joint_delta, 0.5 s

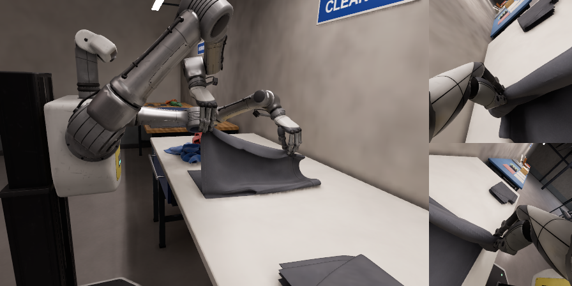R joints 136 39 -107 104 -56 102 -20, 430 -61 1052, 0 0 -100, 7 -100 0, 0, tips 16 38 135, 26 53 135, 2 52 136, -11 51 131. L joints 79 20 -40 64 80 -72 -26, 783 -56 945, 11 -8 -99, -25 96 -11, 0, tips 17 -40 135, 24 -56 136, 7 -55 137, -11 -52 132. Torso joints 573. Base. Camera 147 -910 1227, 33 91 -24, 94 -34 3

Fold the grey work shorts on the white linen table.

R501499501499501500501500t504532486i494483492m503489494r500501500 L499501500502500500501500t502481494i498509496m499507496r500500500 B500510501
